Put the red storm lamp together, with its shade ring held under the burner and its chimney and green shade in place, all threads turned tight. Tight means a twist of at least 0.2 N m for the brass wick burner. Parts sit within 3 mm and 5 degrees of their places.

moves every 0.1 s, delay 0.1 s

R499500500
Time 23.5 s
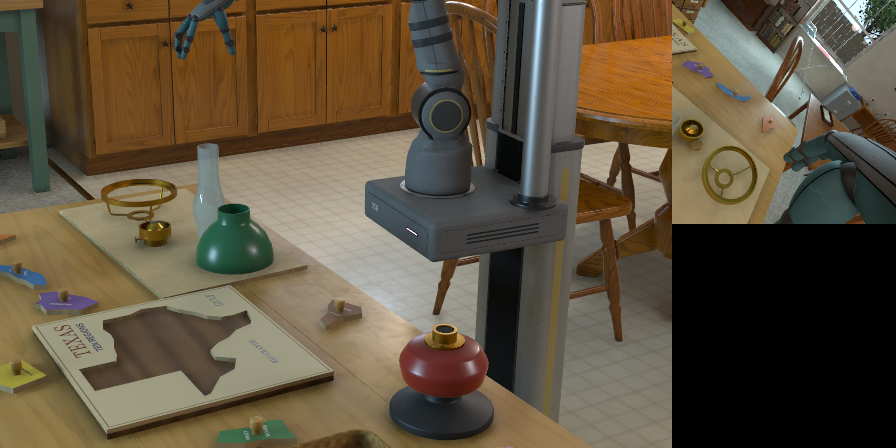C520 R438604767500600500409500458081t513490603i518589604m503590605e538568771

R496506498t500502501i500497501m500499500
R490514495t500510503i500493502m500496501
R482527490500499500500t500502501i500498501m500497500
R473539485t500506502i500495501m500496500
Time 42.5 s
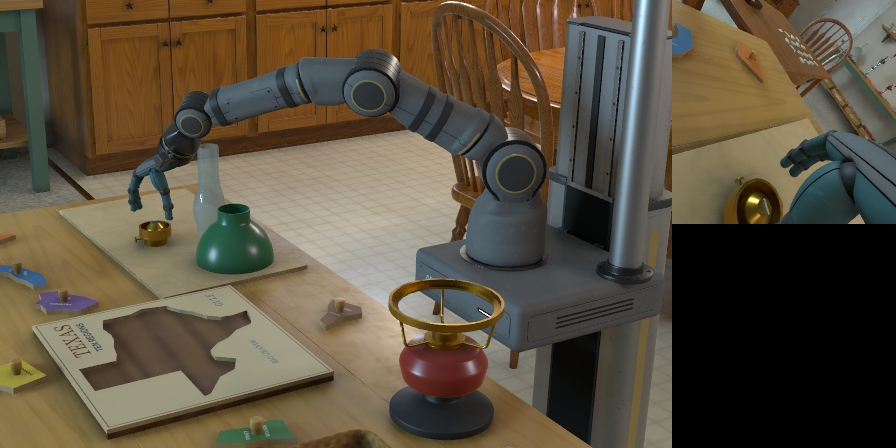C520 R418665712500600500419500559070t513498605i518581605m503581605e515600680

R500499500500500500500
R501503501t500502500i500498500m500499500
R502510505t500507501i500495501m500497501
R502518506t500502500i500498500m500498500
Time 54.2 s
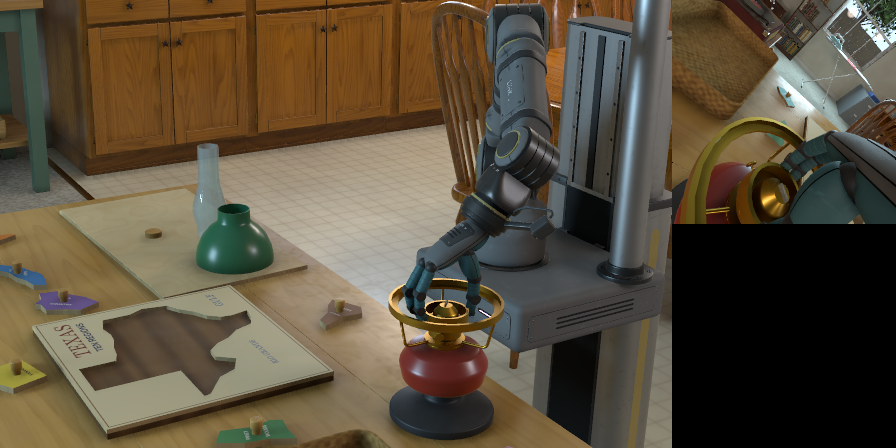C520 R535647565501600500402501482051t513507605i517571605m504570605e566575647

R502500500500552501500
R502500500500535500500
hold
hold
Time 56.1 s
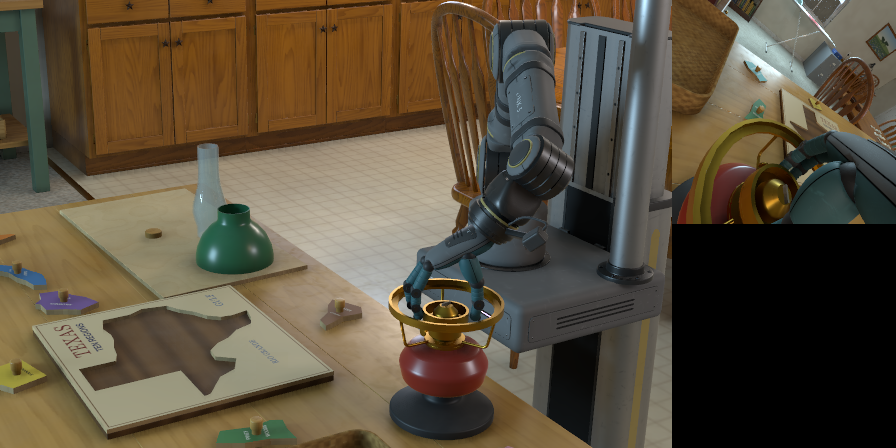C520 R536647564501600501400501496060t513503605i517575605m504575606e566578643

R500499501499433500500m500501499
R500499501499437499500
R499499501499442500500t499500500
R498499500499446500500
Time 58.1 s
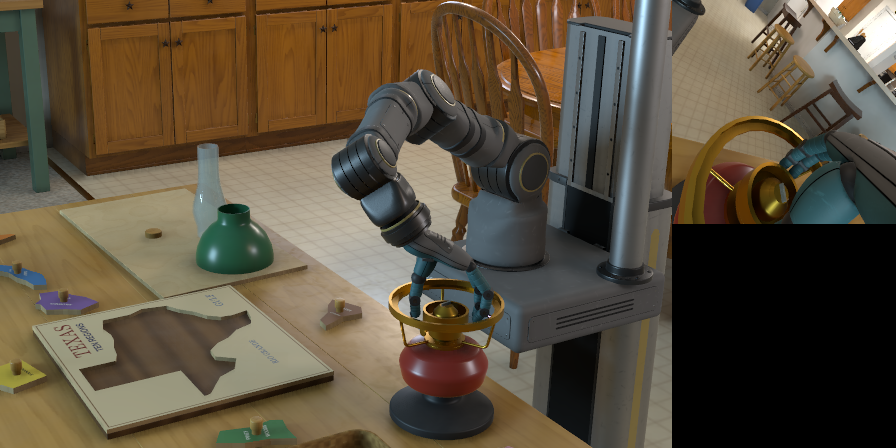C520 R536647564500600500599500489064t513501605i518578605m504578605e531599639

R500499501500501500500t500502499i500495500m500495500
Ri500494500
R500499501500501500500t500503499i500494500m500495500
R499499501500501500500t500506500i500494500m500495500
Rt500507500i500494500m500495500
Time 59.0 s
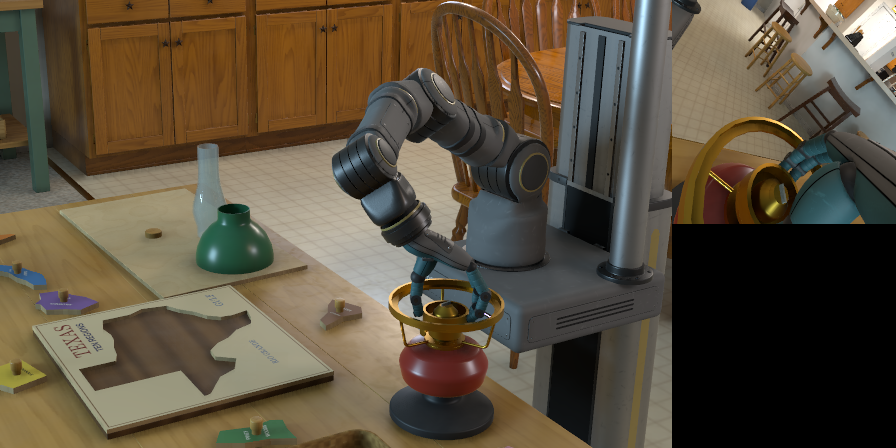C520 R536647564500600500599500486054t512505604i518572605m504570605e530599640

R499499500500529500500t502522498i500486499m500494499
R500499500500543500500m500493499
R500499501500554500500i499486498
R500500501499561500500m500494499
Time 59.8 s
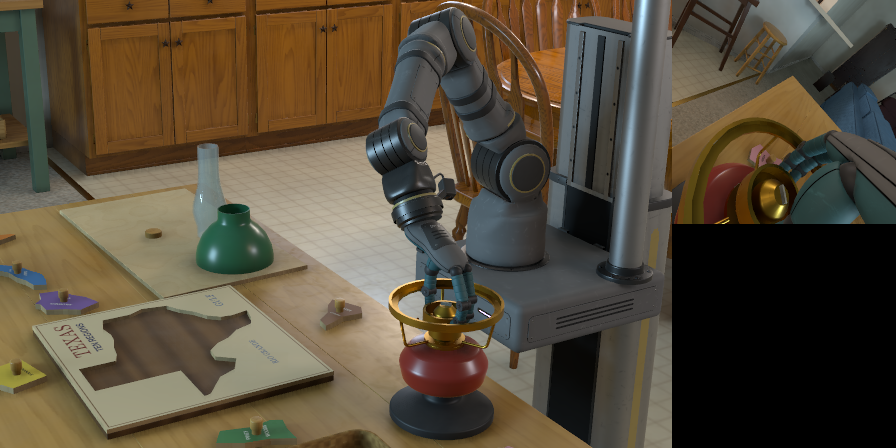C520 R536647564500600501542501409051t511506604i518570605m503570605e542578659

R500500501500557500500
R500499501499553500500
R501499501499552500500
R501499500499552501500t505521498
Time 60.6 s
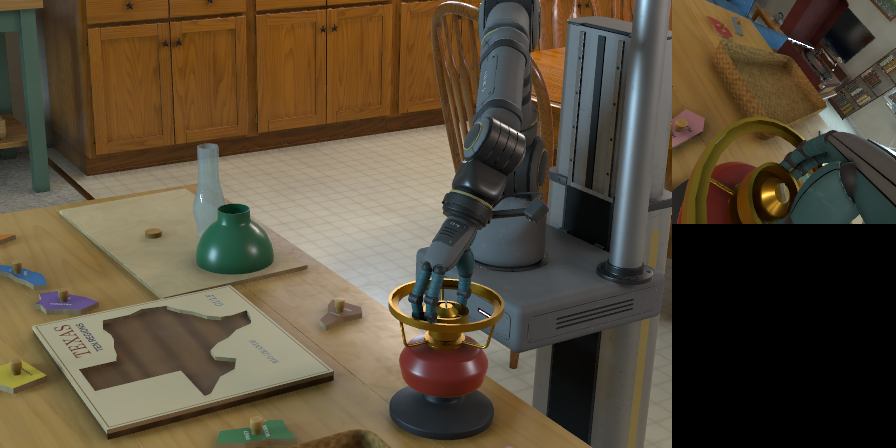C520 R536647565502600501424502435051t512508605i518571605m503571605e565571656

R500499499501566502500
R500499499501564501500
R501499499501558501500
R501499500501549501500
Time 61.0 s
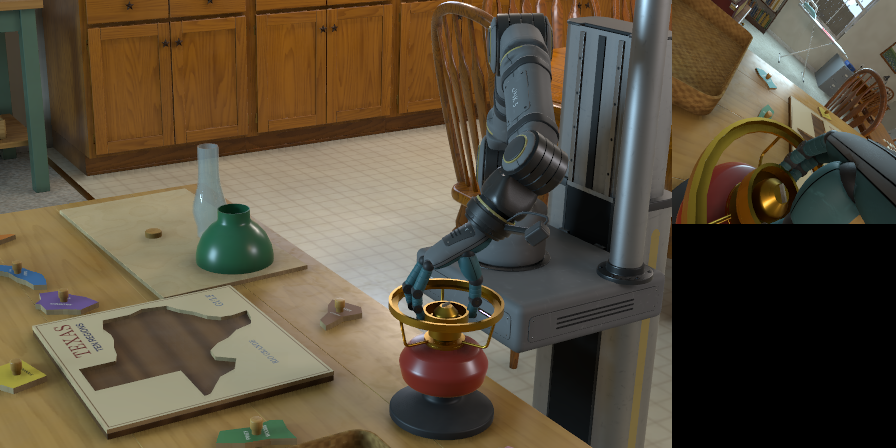C520 R535647565501600500401501513051t512507605i518571605m503570605e566581638

R501499500501532501500
R501499500501517501500
hold
hold
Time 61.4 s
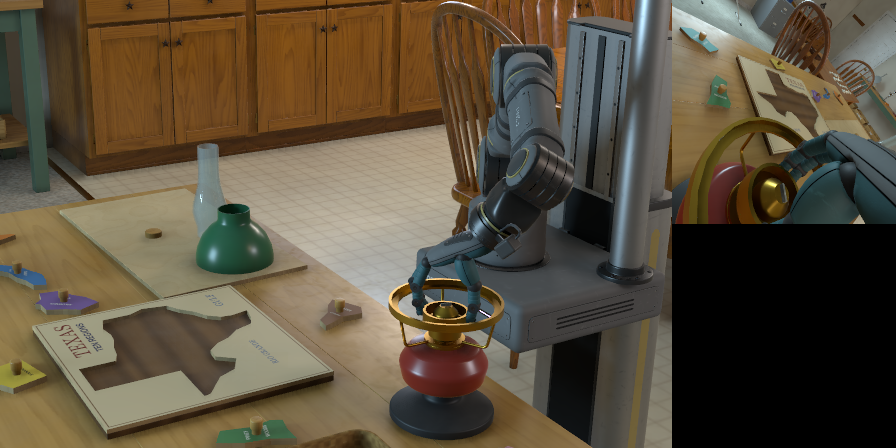C520 R536647565500600500412500547051t512507605i518571605m503571605e566587632

hold
R500499499500499500500t502515498i500489499m500495499
R500500499500497500500t501505500i500496500m500498500
R500500499500489500500t500499500i500501500m500501500
R500499499501479500500t500499500i500501500m500501500
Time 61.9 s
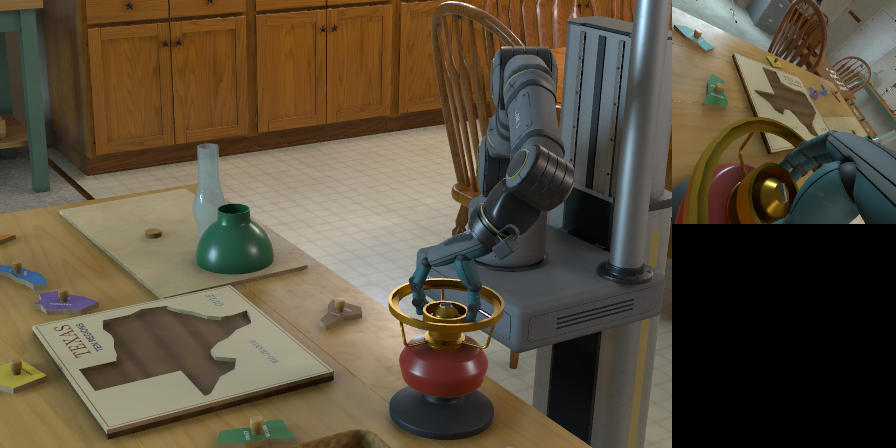C520 R536647565500600500412501547052t512507604i518571605m503571605e566587632

R500499500501462500500t500498500i500502500m500502500
R500499500500448500500t500498500i500502500m500502500
R500499501500438500500t500495500i500505500m501505500
R500499501500434500500i500504500
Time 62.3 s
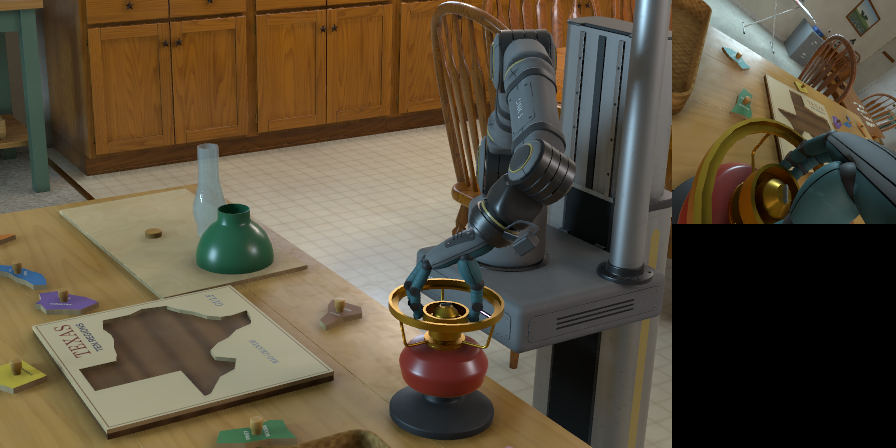C520 R536647564501600500401501514056t512505605i518574605m503574605e566580639

R500499501500433500500i500502500
R500499501499433500500m500501500
R500499502499437500500
R499499501499442500500e484494523
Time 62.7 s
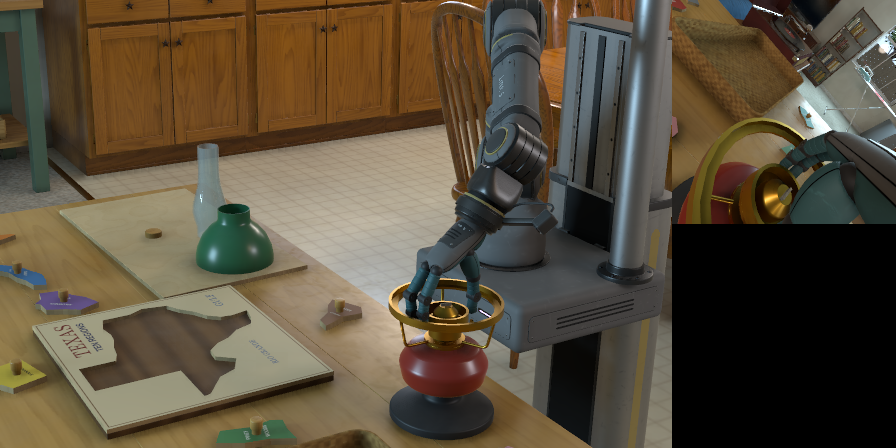C520 R536647564501600501419501442064t512501605i518578605m504578605e565572654

R498499500499446500500
R497499500499448500500
R497498499499448500500
R498497499499444499500
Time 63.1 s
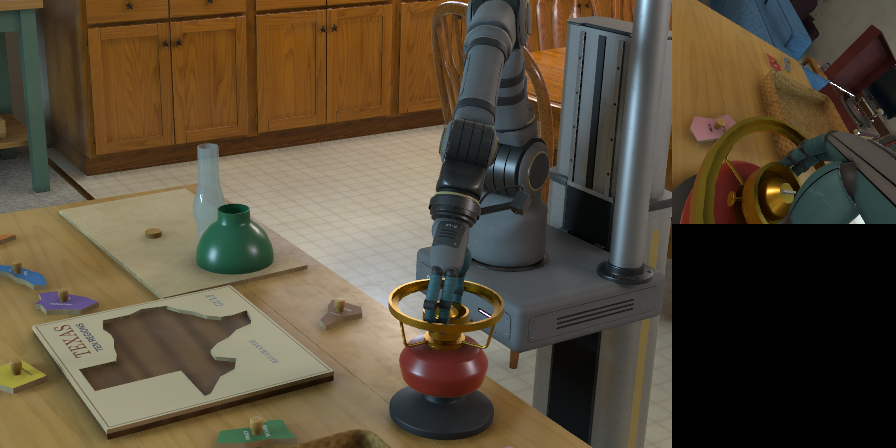C520 R536648565500600502470502405064t512501605i518578605m504578605e559571660

R499497498499438498500
R499496499499434497500
R498496499498432497500
R498497500499432498500
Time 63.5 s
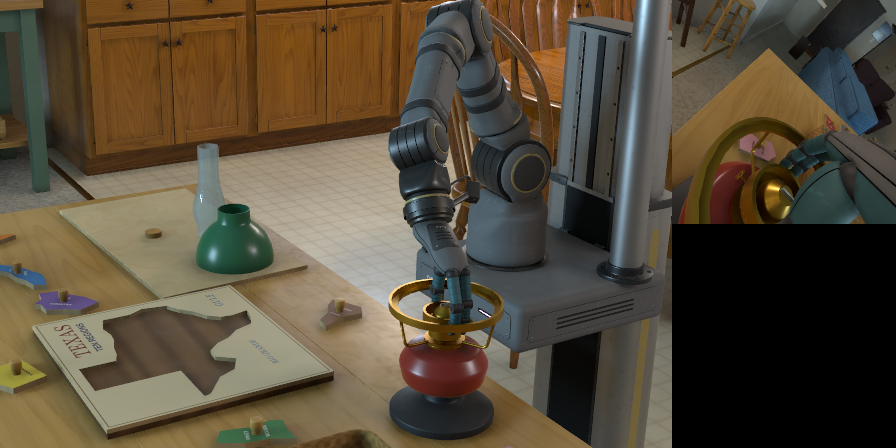C520 R536647564498600502536502407064t512501605i518578605m503578605e543577660

R498499500499432498500
R498500501500438498500
R498501501501447499500
R499501502501464499500
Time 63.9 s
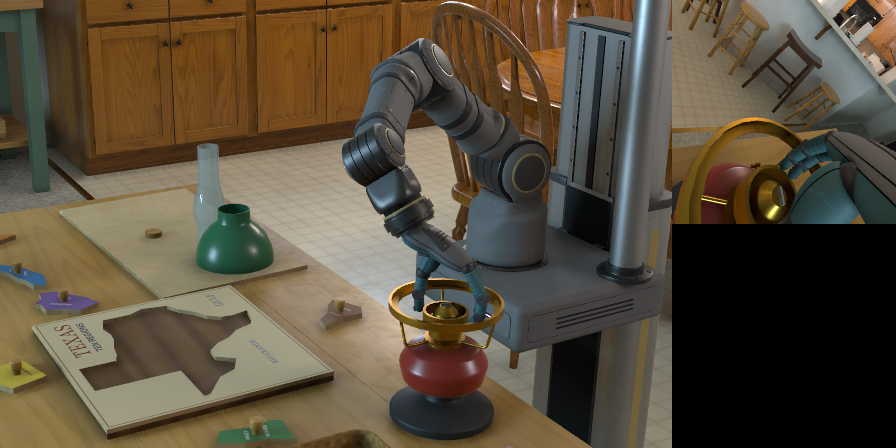C520 R536646564499600499591501458064t512501605i518578605m503578605e530592648

R499501502501480499500
hold
hold
hold
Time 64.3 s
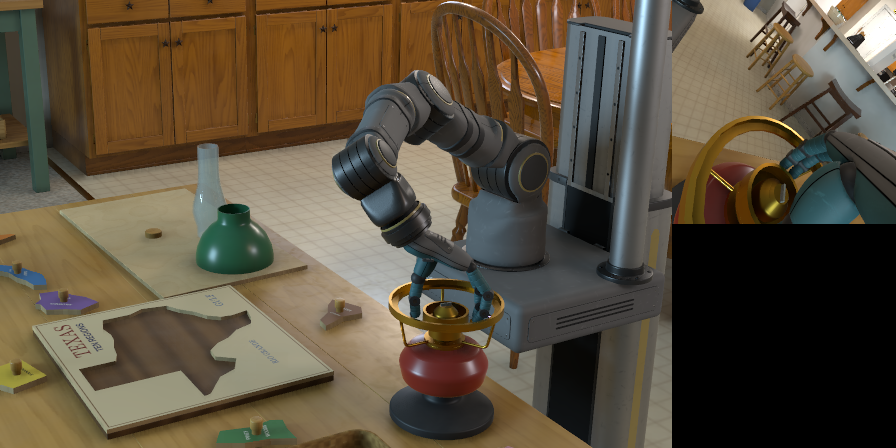C520 R536647564500600500599500488064t512501605i518578605m504578605e530600640

hold
Rt501504500i500495500m500495500
R500499500500501500500t501505500i500494500
Ri500494500m500495500
R500499501500502500500t500505500i500494500m500495500
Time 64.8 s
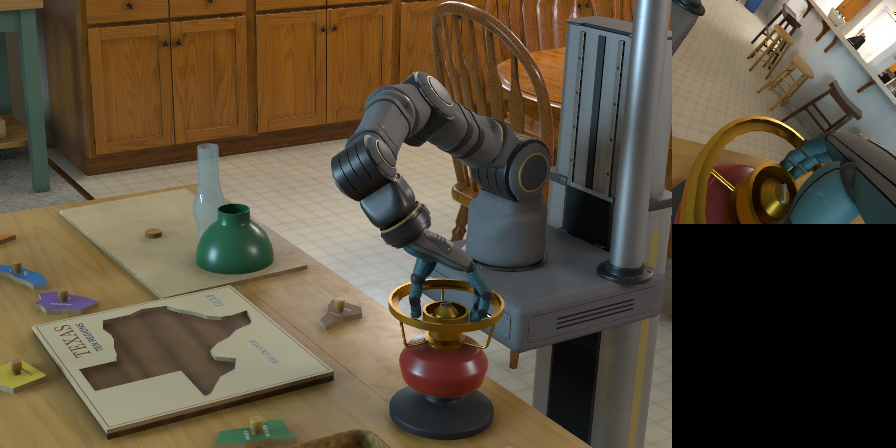C520 R536647564500600500599500488058t513503605i518574605m504574605e530600640

Rt500499500i500499500m500495500
Rm500495500
R499499501500503500500t500504500i500497500m500499500
R499499501500508500500t501513500i500493500m500498500
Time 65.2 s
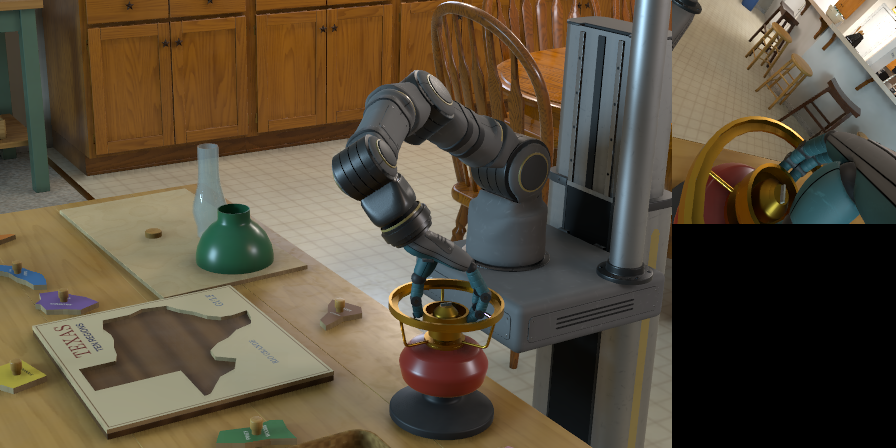C520 R536647564500600500599500487055t512503604i518572605m504570605e530600640

R499499501500518500500t501520498i500488499m500496499
R499499501500529500500t502521498i499487499m500494499
R500499501500543500500t502521498i499486499m500492499
R500499501500554500500
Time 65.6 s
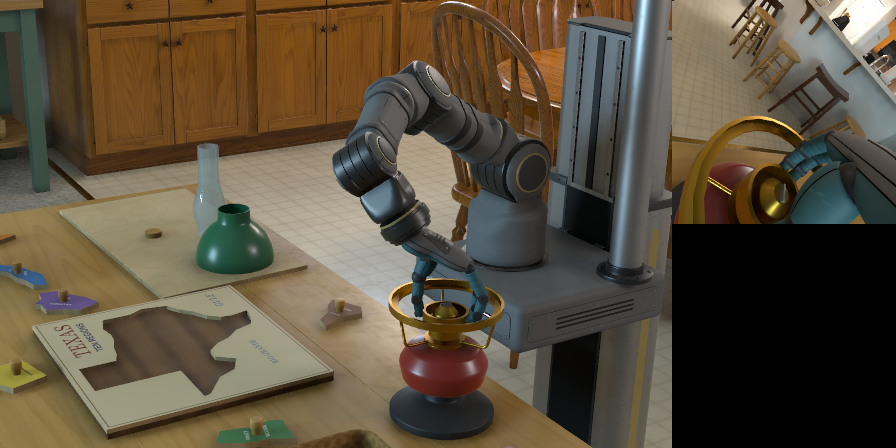C520 R536647564500600500596500471051t512506604i518571605m504570605e529596645

R500499501500562500500
R500499501500565500500
R500499501500565500500
R500500501500564501500
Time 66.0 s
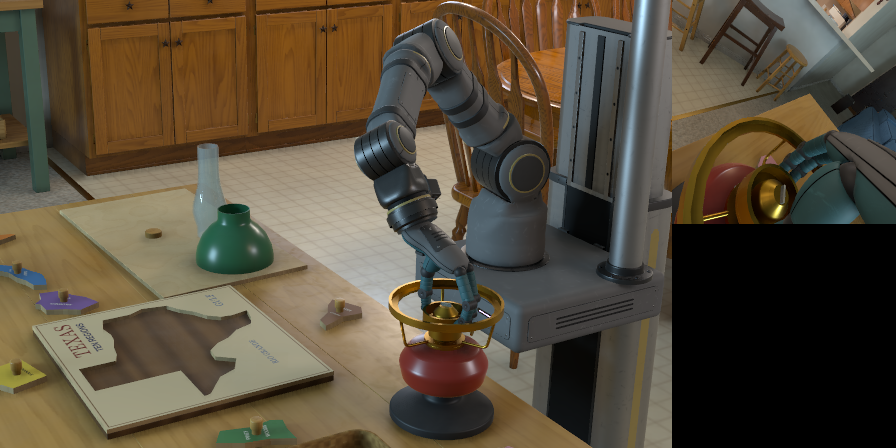C520 R536647564500600501558501419051t511506605i518570605m503569605e536582657

R500500502500561501500
R500499502499557501500t504522498
R500499502499554500500
R501499501499552500500
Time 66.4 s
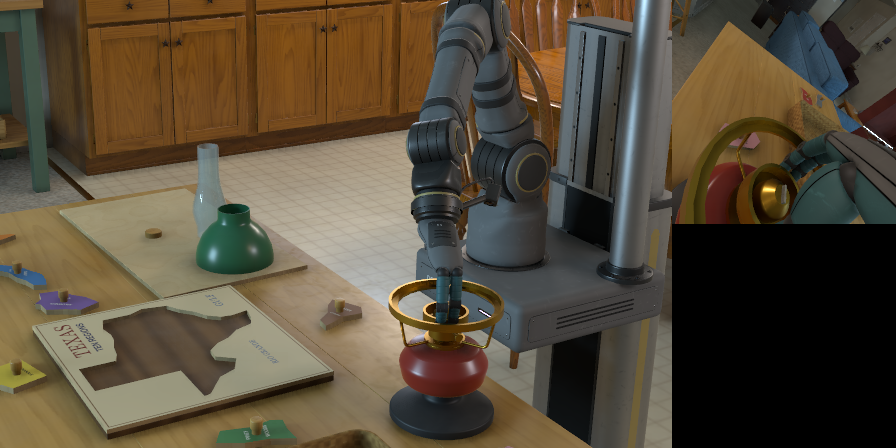C520 R535647564500600501491501400051t511506605i518570605m503570605e554572661

R501499500500553500500
R501499500500556501500
R500499500500561502500t504519497i500485498
R500499500500564502500
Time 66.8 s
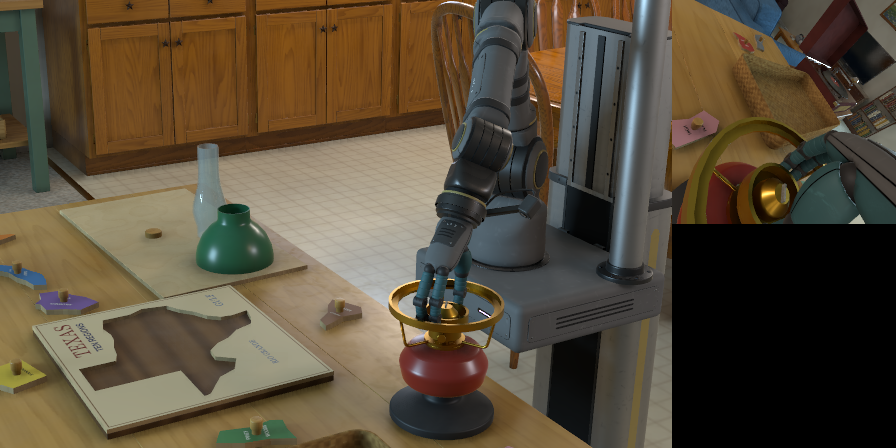C520 R535647565502600501436502423051t511507605i517571605m503571605e563571658

R500499499500565502500
R501499499500565502500
R501498499501564501500
R501498500501558501500
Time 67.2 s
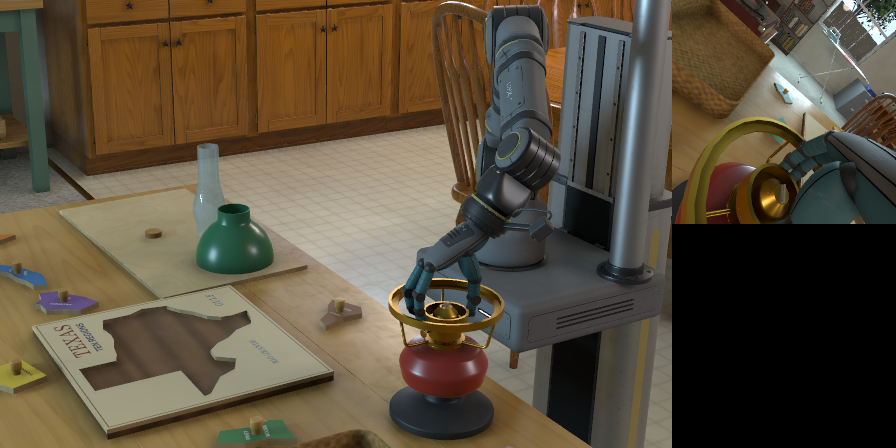C520 R535647565501600499401501485051t512506604i518570605m503570605e565576646

R501499500501549500500
R501499500501532501500t505521498
R501498499501517500500
R501498499
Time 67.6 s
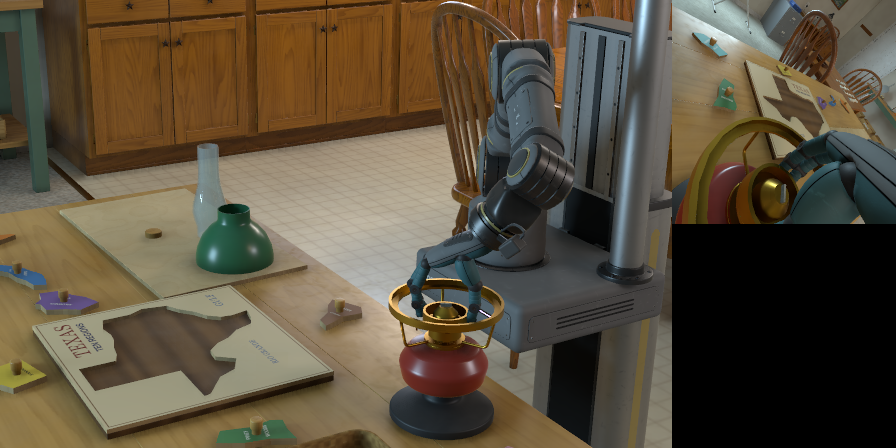C520 R535647565500600500410500543051t512506604i518570605m503570606e566586633

hold
hold
hold
R499500500
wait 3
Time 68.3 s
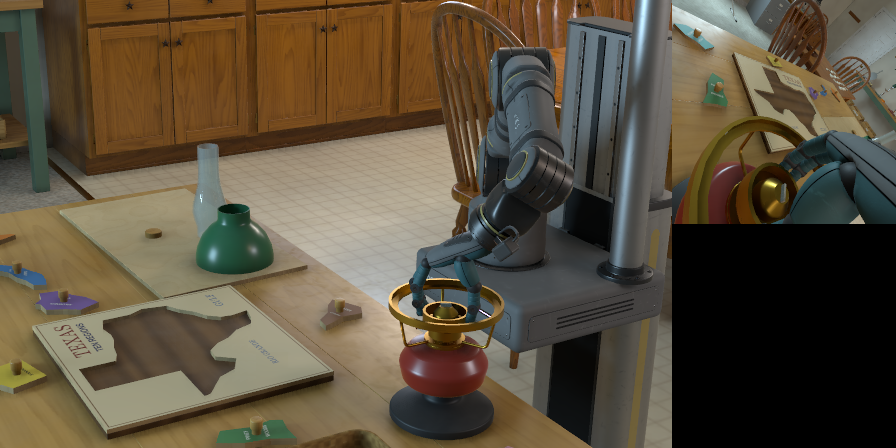C520 R535647565500600500412500548051t513507604i518571605m503570606e566587632

R499500500
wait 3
R500499499500499500500t502514499i499490499m500495499
R500499499500497500500t501504500i500497500m500498500
R501499498500490500500t500499500i500501500m500501500
R501499499500480500500t500499500i500501500m500501500
R500499499500463500500t500498500i500502500m500502500
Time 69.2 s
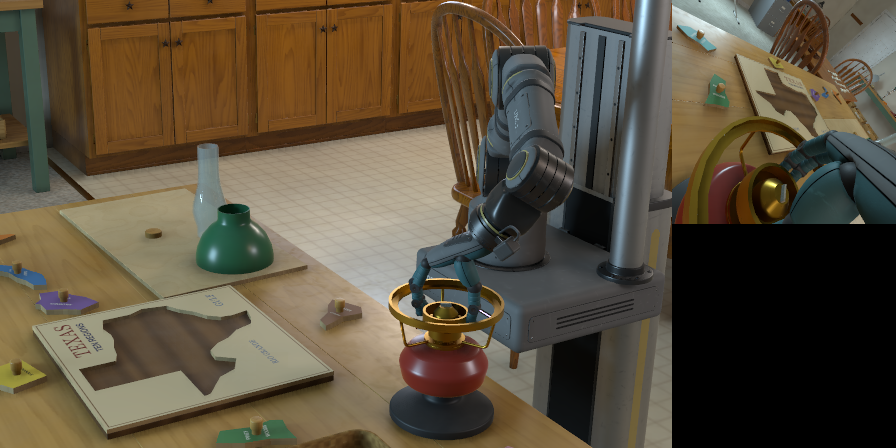C520 R535647565500600500411500545053t513505604i518572605m503571606e566586633

R500499500500448500500t500497500i500502500m500502500
R500499501500438500500t500495500i501505500m501506500
R500499501500433500500i500504500
R500499501500432500500t500498500
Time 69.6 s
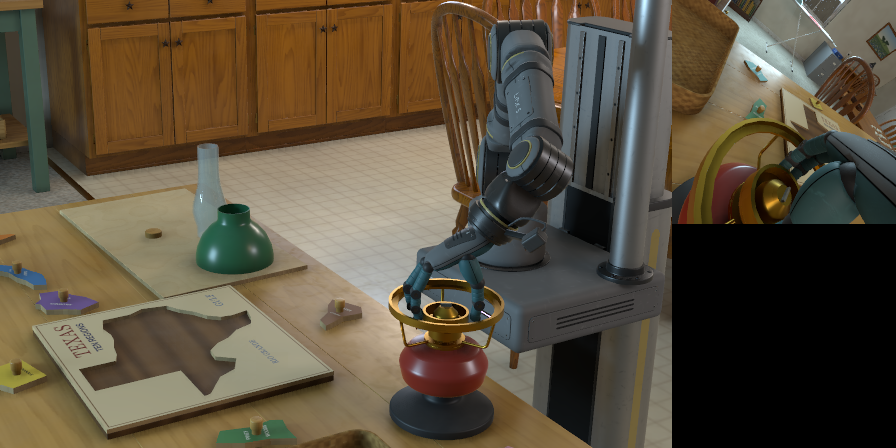C520 R536647564501600500400501496060t513502604i518575605m503574606e566578643

R500499501499433500500m500501500
R500499501499437500500
R499498501499442500500
R498498500499446500500e478499515
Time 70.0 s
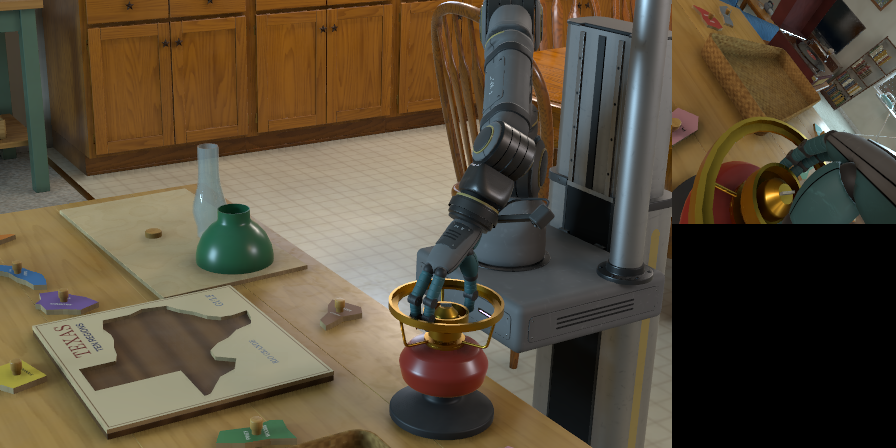C520 R536647564501600501431502428065t513500604i517578605m503578606e564571657

R497498500499448500500
R496498499499448499500
R497498499499444499500
R499497499499439498500
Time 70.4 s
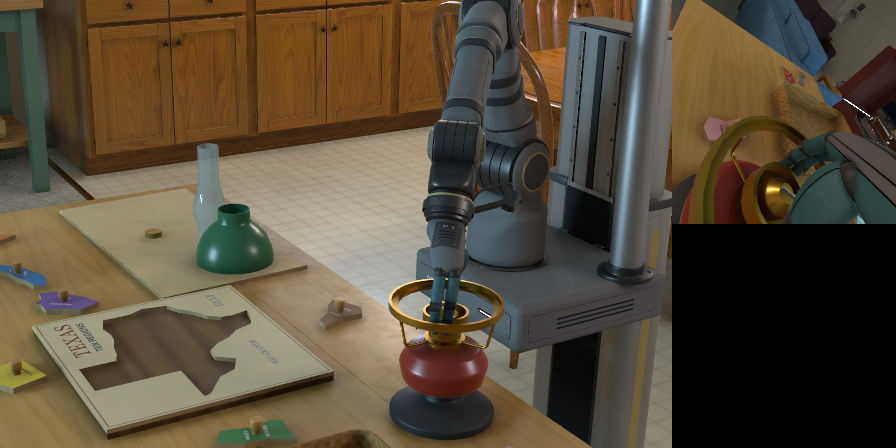C520 R536648565499600502492502400065t513500604i517578605m503578606e552573661

R499497499498435498500
R499496499498433497500
R498497500499432497500
R498498500500432498500
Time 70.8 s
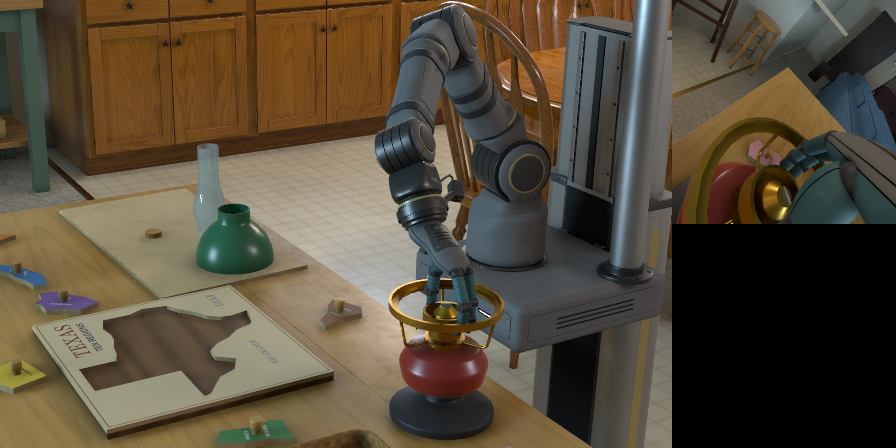C520 R536647564498600501553502415065t513500604i517578605m503578606e538580658

R498500501500438499500
R498501501501446499500
R498501502501463499500
R499501502
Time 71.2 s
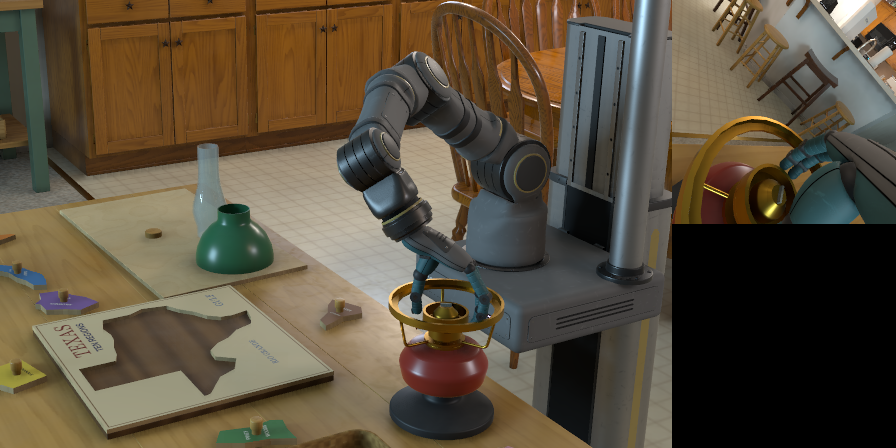C520 R536647564499600499596501471065t513500604i517578605m503578606e529596645

hold
hold
hold
Rt500502500i500497500m500499499
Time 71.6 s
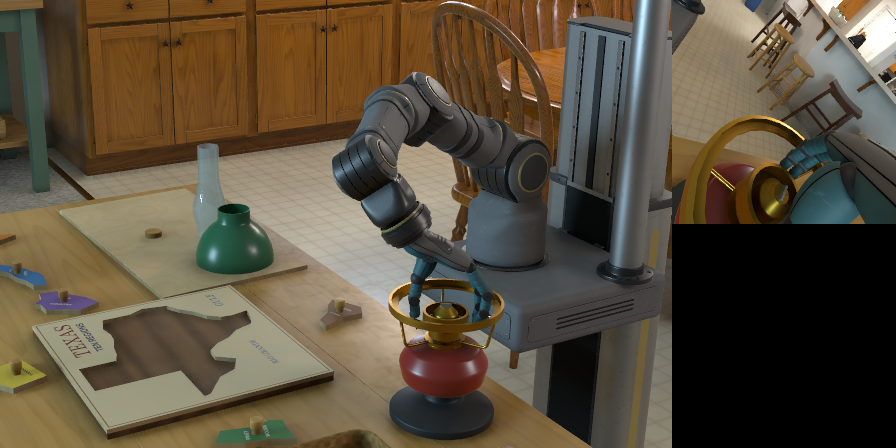C520 R536647564500600500599500488065t513500604i517578605m503578606e529600640

R500499500500501500500t500505500i500494500m500495499
Rt500505500i500494500m500495500
R500499501500501500500t500505500i500494500m500495500
Rt500501500i500494500m500495500
R499499501500502500500i500499500m500495500
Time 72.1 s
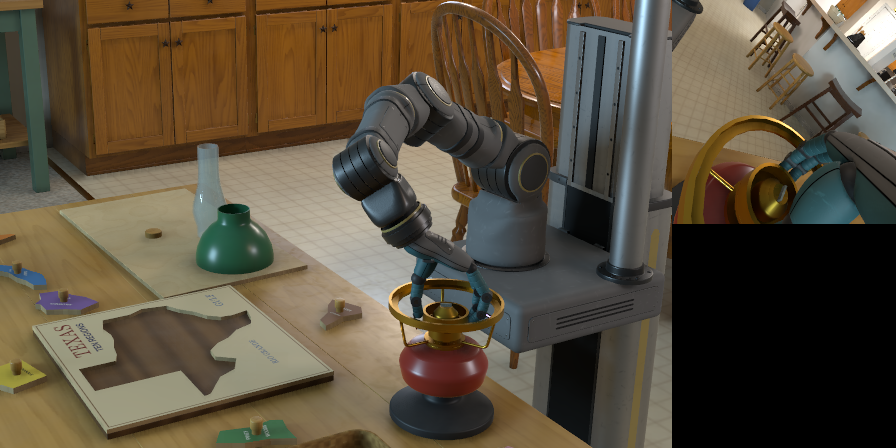C520 R536647564500600500599500487055t513504604i517572605m503572605e529600640

R499499501500504500500m500495500
R499499501500508500500t500504500i500498500m500499500
R499499501500518500500t501512500i500492500m500498500
R499500501500529500500t501519499i500487499m500495499
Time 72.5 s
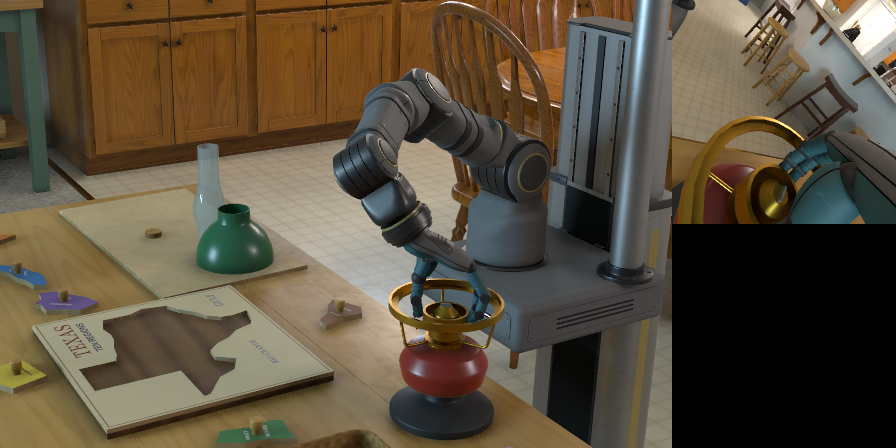C520 R536647564500600500598501482054t512504604i518571605m503570605e529599641

R499499501500543500500t502521498i500486499m500493499
R499499501499554500500t502521498i499486499m500492499
R500499501499561500500
R500500501499564500500i499486498
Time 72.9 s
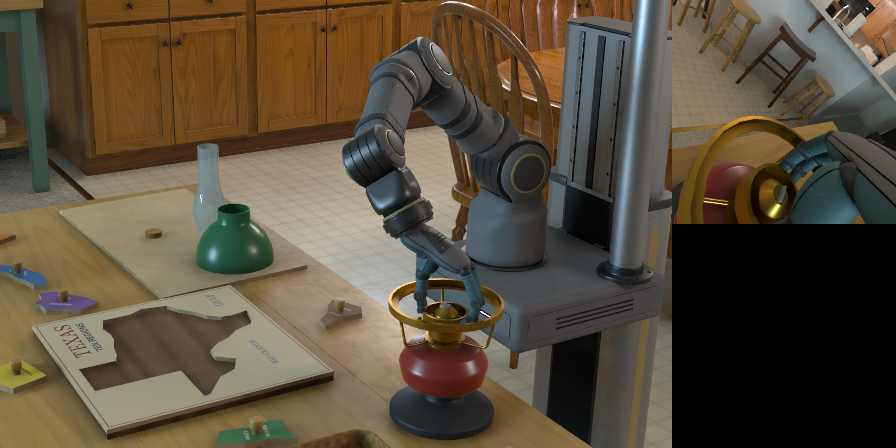C520 R536647564499600500572501431051t512505604i518570605m503569605e532586655

R499500501500565500500
R499500501500565500500
R500500502500561500500
R500500502499557500500
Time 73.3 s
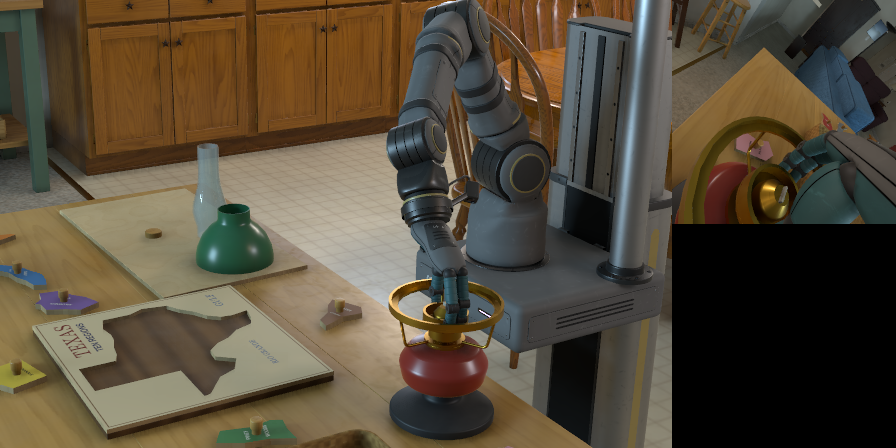C520 R535647564500600501507502400051t511506604i518570605m503569605e550573661

R501499502499554500500
R501499501499552500500
R501499501499552500500
R501499500500556501500
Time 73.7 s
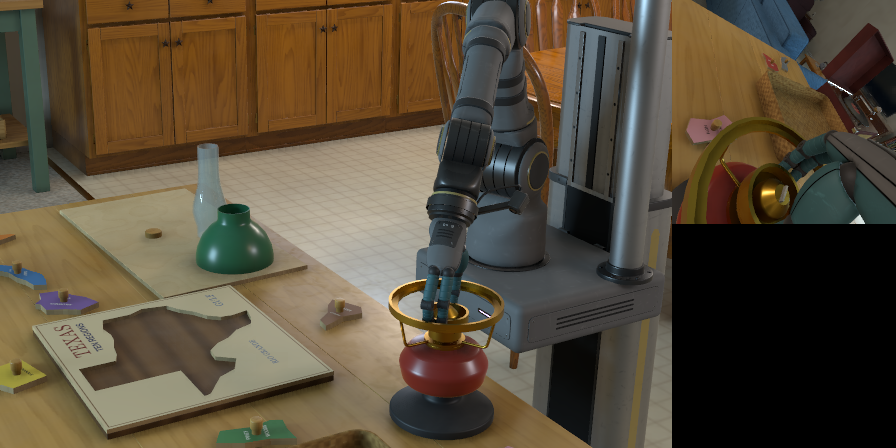C520 R535647564501600501449501414051t511507604i518571605m503570605e562571659

R500499500500561501500t505520498
R500499500500564502500
R501499500500565502500
R501499499501565502500
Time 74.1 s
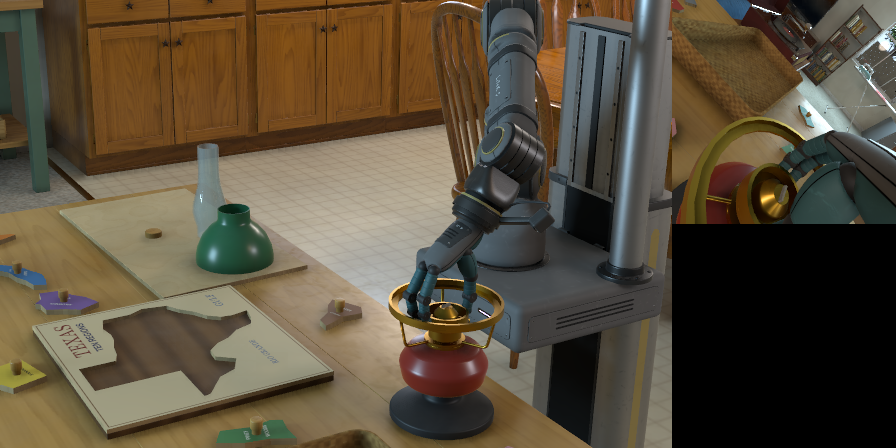C520 R535647565502600500409502459051t512507605i518571605m503570605e564573653

R501499499501564501500
R501499499501558501500
R501499500501549501500
R501499500501532501500
